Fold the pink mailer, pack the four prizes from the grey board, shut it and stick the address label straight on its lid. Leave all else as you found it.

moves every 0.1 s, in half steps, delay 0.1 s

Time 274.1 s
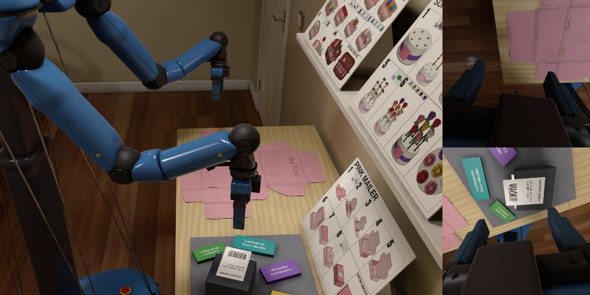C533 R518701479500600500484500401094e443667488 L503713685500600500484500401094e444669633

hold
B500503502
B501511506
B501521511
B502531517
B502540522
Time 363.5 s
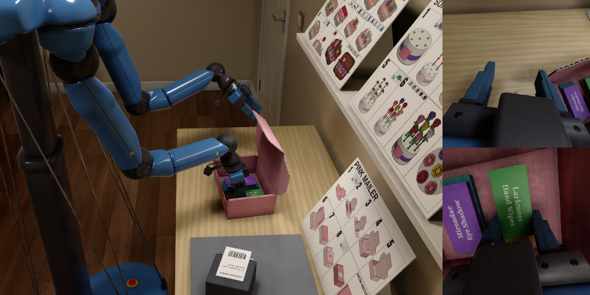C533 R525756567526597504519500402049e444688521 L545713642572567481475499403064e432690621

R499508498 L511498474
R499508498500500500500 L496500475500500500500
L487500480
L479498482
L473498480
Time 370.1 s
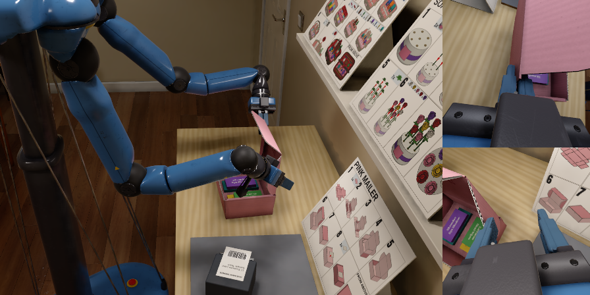C533 R550712535549567555575499434065e444689503 L544713605503566425401491489006e466670628

R495502559501428502500
R503502564501422502500
R505500561500424500500
R505500552500432500500
R504500537500446500500
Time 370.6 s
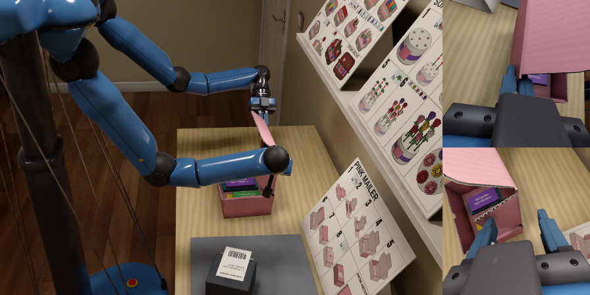C533 R549712550502567574600500497065e471676505 L544713605502566425401491489006e466670628

R498500522501462497500 L499502498502500495500
R483502507502480483500 L484502495503500480500
R465506498506494465500 L467504493506498465500
R451512493507502451500 L451510490508498452500
R445518491509502445500 L443516487508498443500
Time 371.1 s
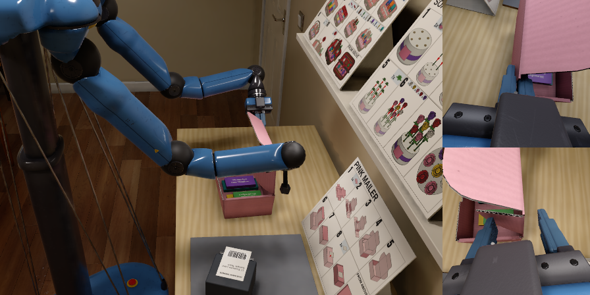C533 R545714554495566575596482522065e464681506 L540713605514567427401509489006e452681624

R449524493511502444500 L445522486508498443500
R456528494511502444500 L452526487509500445500
R462532493508502448500 L460530490508500448500
R467532490508500455505 L465532489507500451500
R477514474505500472500 L473530492508500460500
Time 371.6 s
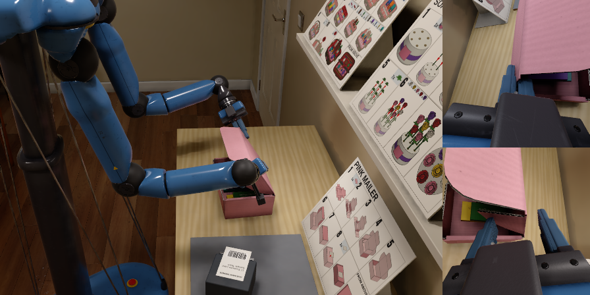C533 R532721552528554579574435518065e434692504 L526719603547556432419558491006e421692616

R490490456 L481524494505500472500
R495466448494498506500 L492514498503500485500
R491448453483494516500 L499508498
R474440477465494528500
R456440503446496536500
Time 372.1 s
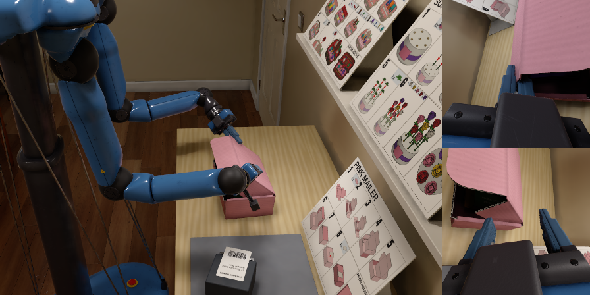C533 R526712541524564573575440528070e435692502 L523723602557549434431572494006e414693613

R452448528437508531500
R458462548438520520500
R470482566445534507500
R481496578452544494500
R486504585464548483500
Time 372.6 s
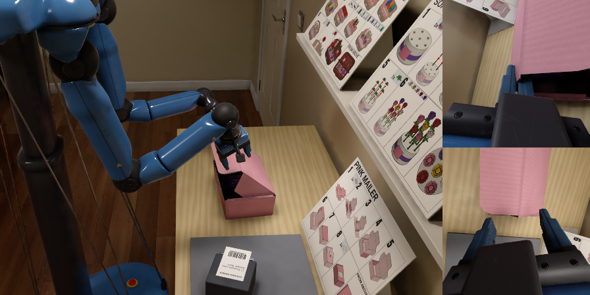C533 R517704552522593530588468534070e440690513 L523723602557549434431572494006e414693613

R486506585476548477500
R488506584488530482500
R488506584496510493500
R487508582
R489506576
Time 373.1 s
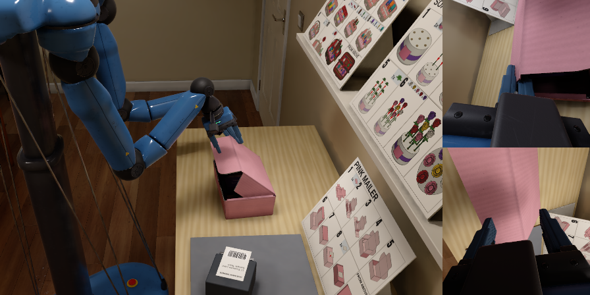C533 R513705576539592506591461515070e439688525 L523723602557549434431572494006e414693613

R493504547
R498502517
hold
hold
hold
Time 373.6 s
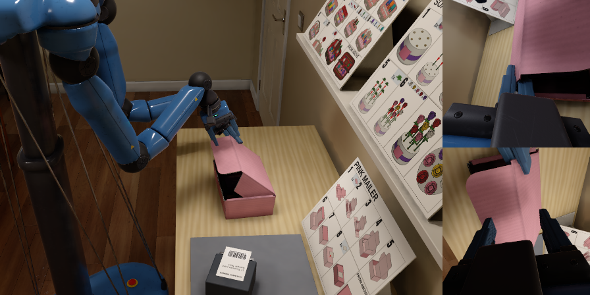C533 R511706584539592506591461515070e440687528 L523723602557549434431572494006e414693613

R502500499
hold
R503500496
hold
hold
hold
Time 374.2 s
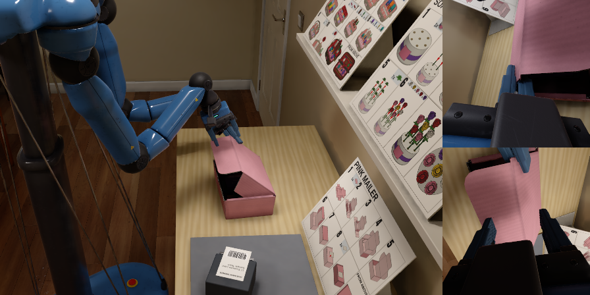C533 R512706584539592506591461515070e440687528 L523723602557549434431572494006e414693613

R501514502
R502528504500502500500
R504530503
R504526500
R506528499 L500504500501500497500
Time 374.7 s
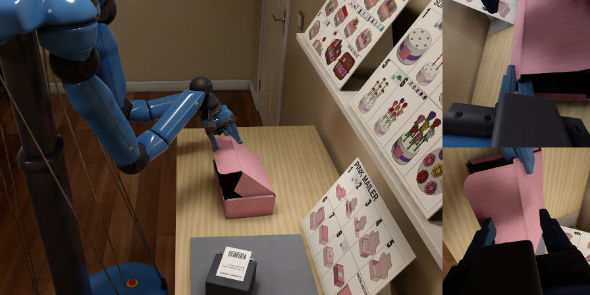C533 R512711584539592506591461514070e439688526 L523723602557549434431572494006e414693613

R507532501 L499506498502500495500
R507536501 L497508499501500493500
R508536502 L496510500501500490500
R512536501 L493512499502500487500
R514534501 L493512499503500485500
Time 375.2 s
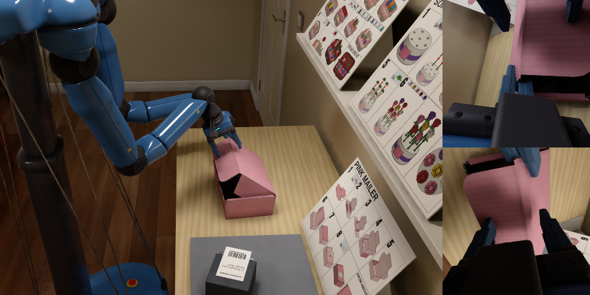C533 R514722584538592506591461514070e438688525 L521725601561544435438578495006e411693612

R513530502 L492514498503500485500
R513526502 L490514499503500485500
R508522502501500497500 L490514499500500484500
R503520501502500495500 L490514499501502486500
R498516501502500492500 L490514499503502485500
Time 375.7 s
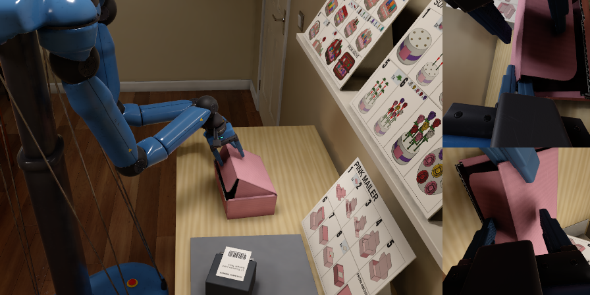C533 R516729585539592506591461514070e438689524 L520728601567537436449586496006e406694610

R497516499501500490500 L490514499503500485500
R495518498501500490500 L492514498503500485500
R490518499500500496506 L493514499503502485500
R476512497498500508500 L495510498501502488500
R463506495497500520516 L496508500501500493500
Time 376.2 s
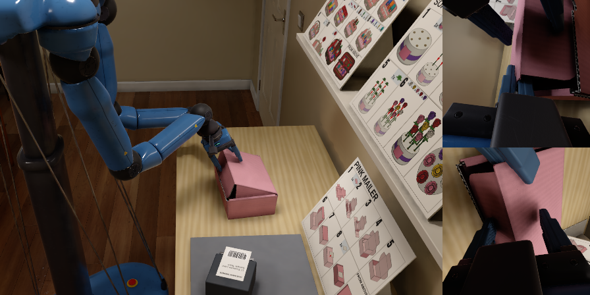C533 R513733584543590507589457514070e434690522 L518732601572528436462593498006e404693609

R468502495497500524500
R480498497496500522500 L498502501500500500525
R490496499498500517500 L500500500500500500500
R496496500499500512500 L500498500
R498500501498500505500
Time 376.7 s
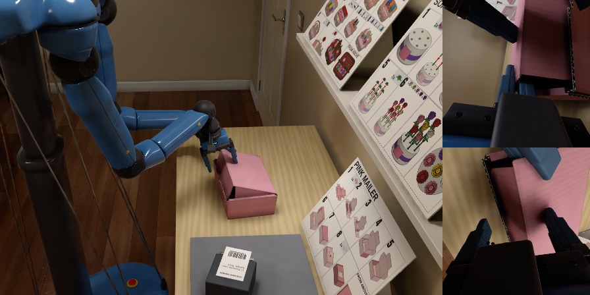C533 R508733583526597505595474515086e438689524 L517732601573527437464593499023e404693609

L500496500
L499494503
L499494507
L496496522
R497504499 L494498540
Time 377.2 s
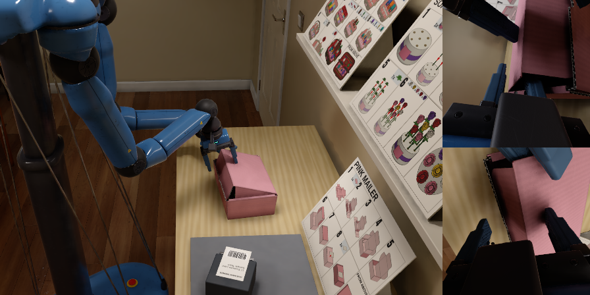C533 R508733583525597504596475515086e438689525 L517732602572527436464593499032e404693609

R497506499 L493496554
R497508499 L492494561500500500540
R496516500 L493492549501502502540
R493526499 L496490534501504506540
R493530499500500504500 L498488526503510523540
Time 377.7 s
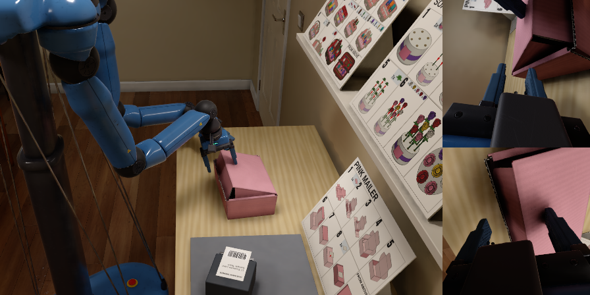C533 R507736583525597504596475515086e437689524 L515730616572527436464593499047e409694611

R495530498 L498490526506514540540
R497526499498500505500 L497488529509508550500
R497524499498500505500 L496488527512502552500
R500518500 L495488525516494555500
R499514498 L494486526518486554500
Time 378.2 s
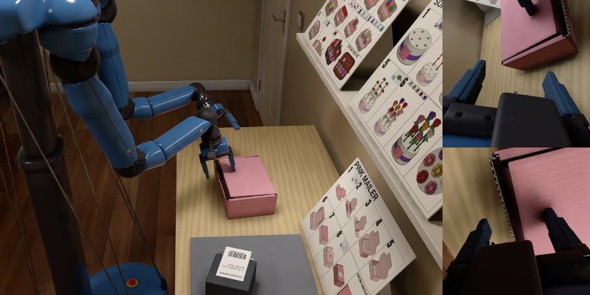C533 R506743583521598503596478515086e437689524 L514727623550558435430571508094e418693618

R499496498 L493484524521476552500
R500472496502502499460 L494482523524468549500
R504438482509508488460 L493482522525458546500
R507416462516516475460 L493482520524454540500
R510434431507536471500 L494488510515470524500
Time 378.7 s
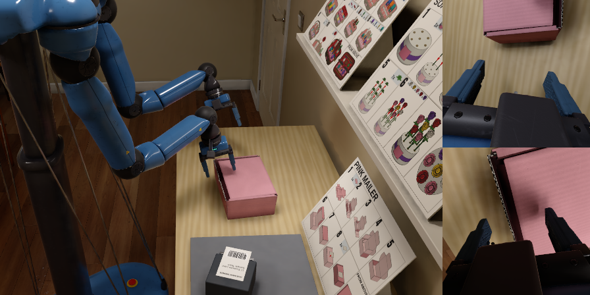C533 R506735580527596507595472510086e433691519 L512722630531588463405530492094e424692618

R515464401495554473500 L496494502
R518482390489562476460
R520490389487564475500
R522492388486566474500
R521492387485566472500
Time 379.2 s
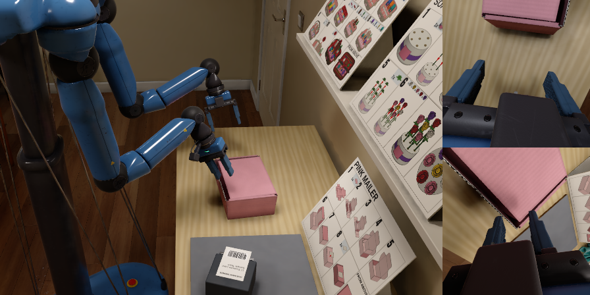C533 R511727553548586482579449466035e425693510 L511721631528591470404524485094e425692618

R519492388483564468500
R518492386482564467500
R518492386479562466500 L499500498
R519492388477560465500
R519492388472560465500
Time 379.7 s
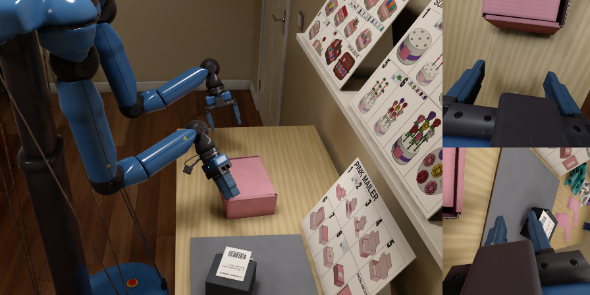C533 R516725522547565440531424443035e425693509 L511721631528591469404524485094e425692618

R519496392469556467500
R516514416463542477500
R511534440458528489500
R507536458463520495500
R503520480481510499500
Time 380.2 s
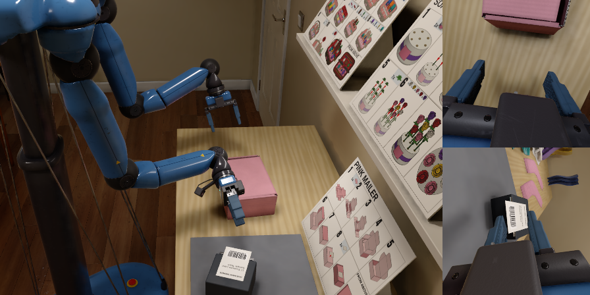C533 R520729499528530409493406467035e438690515 L512721631528591469404524485094e425692618

hold
hold
hold
hold
hold
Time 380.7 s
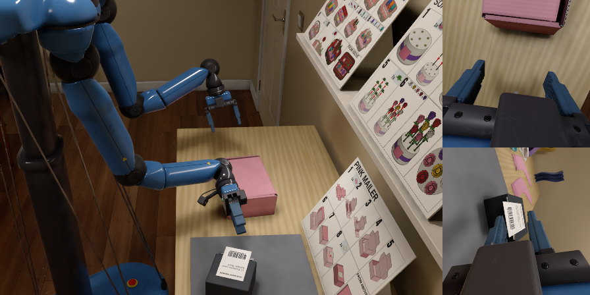C533 R520730498526526407492404472035e439690516 L511721631528591469404524485094e425692618

R500500500 L501500502
hold
hold
hold
R494526480494500501500
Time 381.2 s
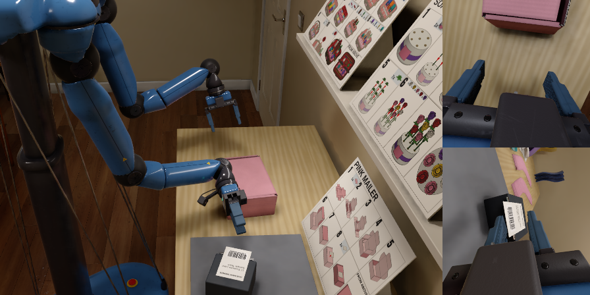C533 R520731498526526407492404471035e439690516 L512722631528591469404524485094e425692618

R491552462488500504500
R491546457492500502500
R490526460498500501485
R488514465
R491506475502498499465
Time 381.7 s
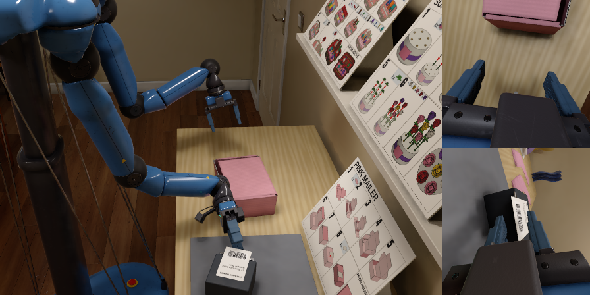C533 R518740487525521405494403477031e439690513 L512722631528591469404524485094e425692618

R495502487
R497502495500500500500
hold
R499510498 L502502499
hold
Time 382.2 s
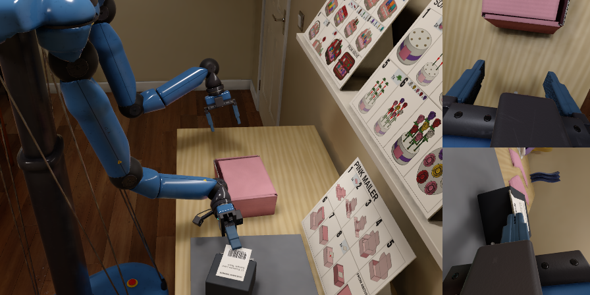C533 R517739486526519405494402479000e437691512 L511721631528591469404524485094e425691618

R499508498
R500496500508500498500
R501480502510500497500
R501458506510500497500
R502442508508500498500
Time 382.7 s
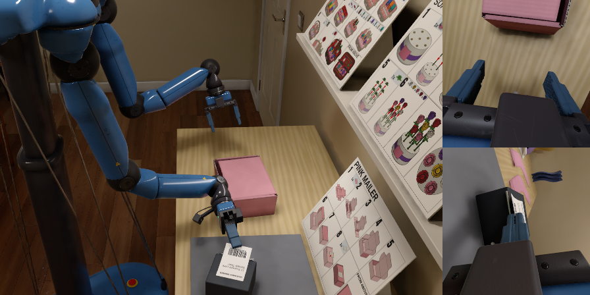C533 R517734486526523406493404474000e434692511 L512722631528591469404524485094e425692618

R500436509505502497500
R502436508505502497500
R502438508506500499500
R501444506506500499500
R502464504
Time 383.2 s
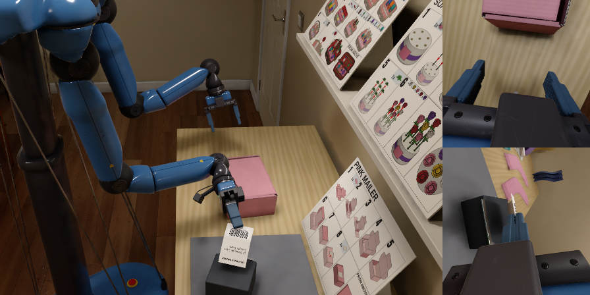C533 R518717488526529408491406468000e430692509 L512722631528591469404524485094e425692618

hold
R500498500
hold
R500498504503494501500
R500488534519470506500
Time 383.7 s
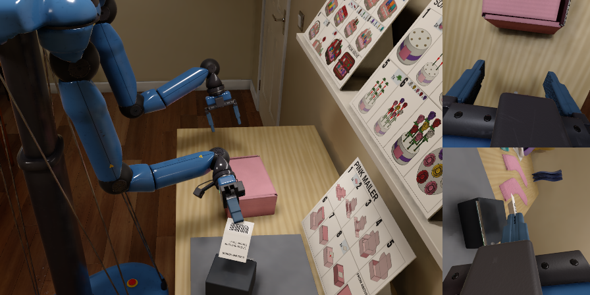C533 R518716489527530409492406467000e429693509 L512722631528591469404524485094e425692618

R499476566533444512500
R499468582534430513500
R498464585529426512500
R499466587522426511500
R503472589514426509500
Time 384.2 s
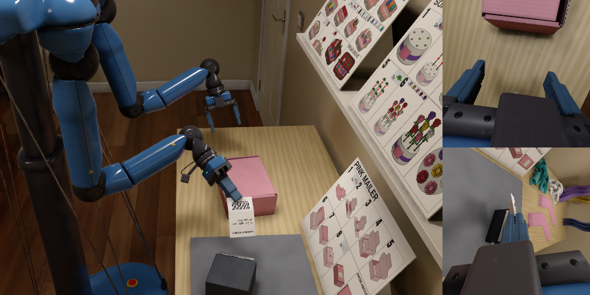C533 R517707513570557457535420451000e411693500 L511721631528591469404524485094e425692618

R504478591509428504500
R502484592507430501500
R500492593504432500500
R498498594503436496500
R500508593502440495500
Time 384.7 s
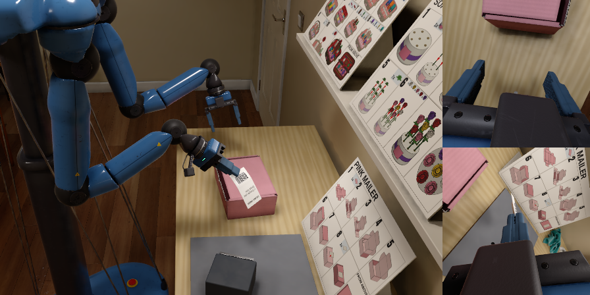C533 R518704535581558504557422475000e403692496 L511722631528591469404524485094e425692618

R501518590503442494500
R501524590504446491500
R500532589503450489500
R499536587505454488500
R501536586507460487500
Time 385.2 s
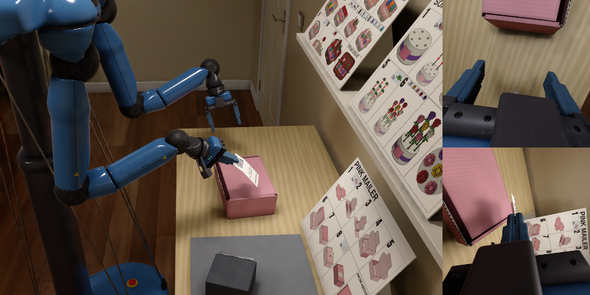C533 R518711560574551544556417501000e404692496 L512722631528591469404524485094e425692618

R501536586508464485500
R499538582509468484500
R499550553506480490500
R499564519
R501568502
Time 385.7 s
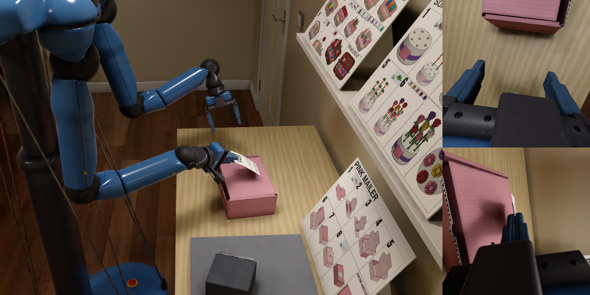C533 R518723576567541562546412508000e410693499 L512722631528591469404524485094e425692618

R499566498
R499552498
R499534498
R500520500
R500514500500500500514
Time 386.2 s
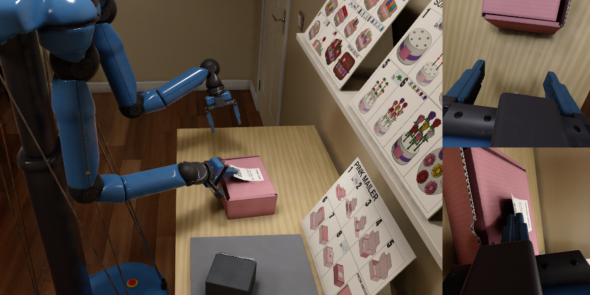C533 R518736576567541562546412508000e411693500 L512722631528591469404524485094e425692618

R500504500500500500510
R500498500
R500496500
R500496500
hold
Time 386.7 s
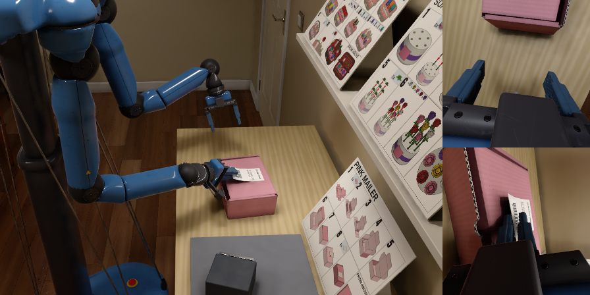C533 R518736576567541562546412508010e411693500 L512722631528591469404524485094e425692618

R499496498
R491492491
R480488484
R469482471
R460476464
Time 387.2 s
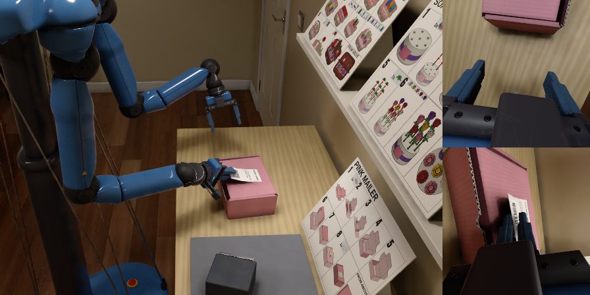C533 R513732571567541562546412508010e406693497 L512722631528591469404524485094e425692618

R471482475
hold
hold
hold
hold
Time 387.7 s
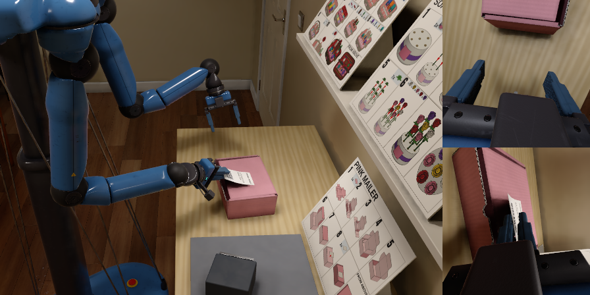C533 R510731569567541562546412508010e402692495 L512722631528591469404524485094e425692618

hold
hold
R499498498500500500490 L514502479503500505460
L528506460505498513460
L535506452506498515460
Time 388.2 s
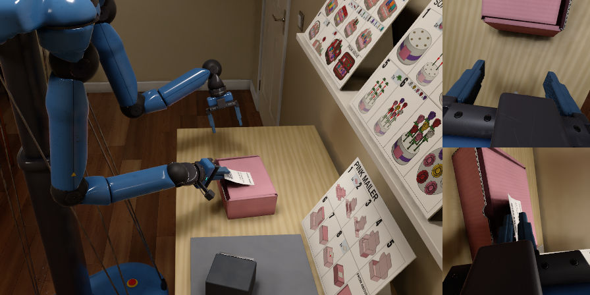C533 R510731569567541562546412508006e402692495 L514722627524593471403520485088e429691618

L535506452505498513460
L534506452505498513460
R501496502 L532506453505498513460
R506480506 L532506453505500513460
R514466513 L532506453505500513462
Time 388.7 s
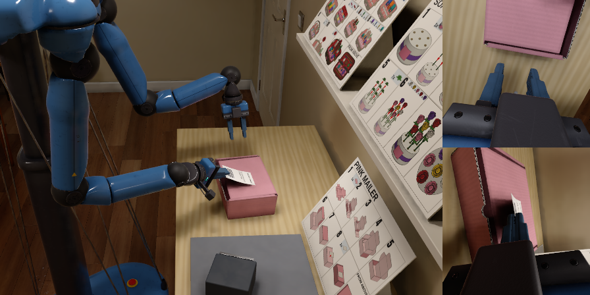C533 R511729570567541562546412508000e402692495 L524724613511596476402508484024e441687616

R526478523 L531508452504498512500
R533500528 L530512450505498509500
R525526521 L527514449503500505500
R510544510 L524514448500500504500
R502540504 L522516447
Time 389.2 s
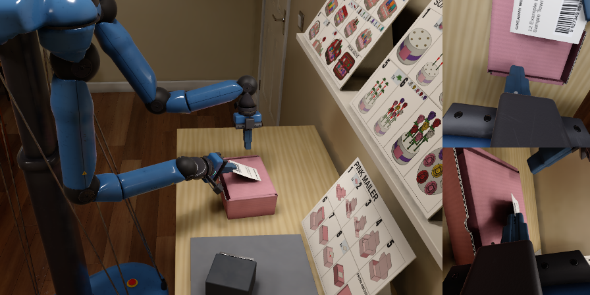C533 R517733575567541562546412508000e409693499 L533728598503598479401499483000e451683611

R498526501 L519518447
R497518499 L519520447
R499514498 L518518449
L512510468
hold
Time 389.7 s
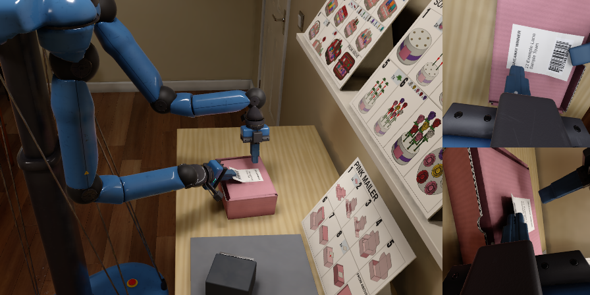C533 R517737575567541562546412508000e411693500 L537733587503598479401499483000e455680606

hold
hold
hold
hold
L503516476
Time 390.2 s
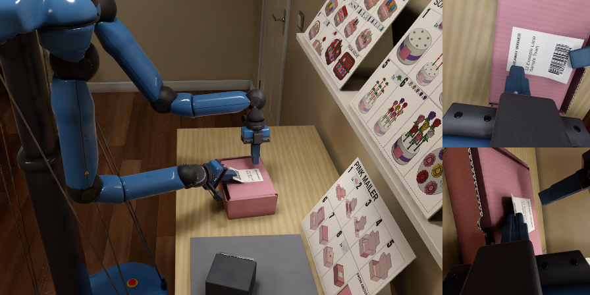C533 R517737575567541562546412508000e410693500 L537733587503598479401500483000e455680606

L503530455
L504530457
R500500500500500500514 L505526468
R500498500500500500510 L502520483
R498496501 L500514496
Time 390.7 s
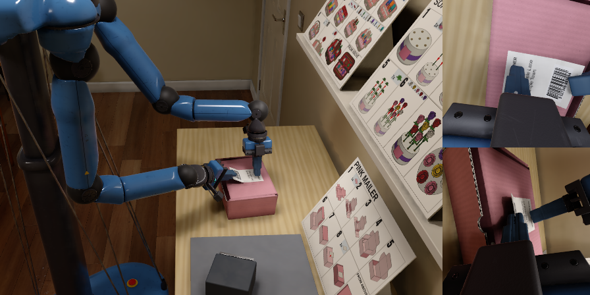C533 R517736575567541562546412508006e411693500 L538740577503598479401500483000e457678603

R498496501 L500510500
R500496500 L500512500
hold
R504500500
R503500501 L498512501
